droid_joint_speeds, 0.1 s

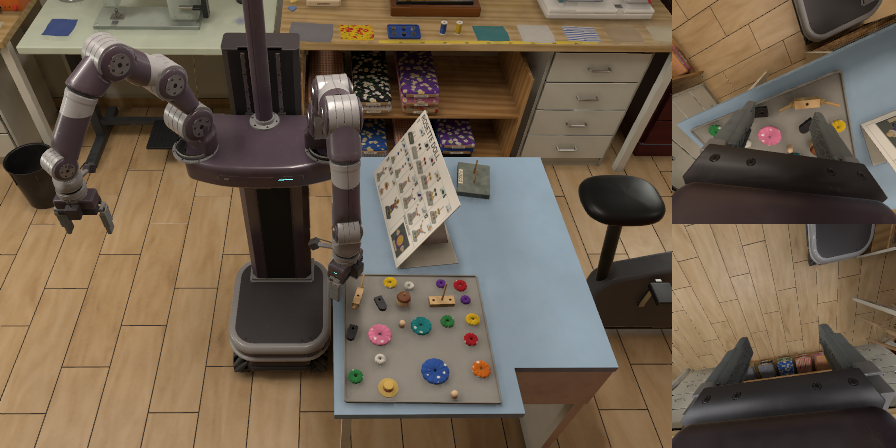R joints 43 17 18 108 0 38 -43, 323 -433 248, 0 0 -100, 0 100 0, 94. L joints 7 30 29 100 1 21 47, 421 233 127, 0 -1 -100, -83 56 0, 78. Torso joints 799. Base. Camera 1305 183 1374, -66 2 -75, 1 100 1

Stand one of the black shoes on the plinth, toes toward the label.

[0.00, 0.00, 0.00, 0.00, 0.00, 0.00, 0.00, 0.00, 0.31, 0.25, 0.12, -0.13, -0.12, -0.28, 1.11, 0.21, 0.000, 0.000, 0.000, 0.00]
